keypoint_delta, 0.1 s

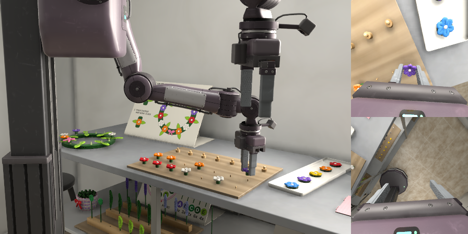R 150 104 685, 0 100 0, 9 0 -100, 110. L 241 387 1149, 0 100 0, 37 0 -93, 34. Base. Camera 434, 0 18 98, 100 -1 0

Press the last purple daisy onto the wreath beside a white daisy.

R499500500501500500501500500 L499484513498499506501499494
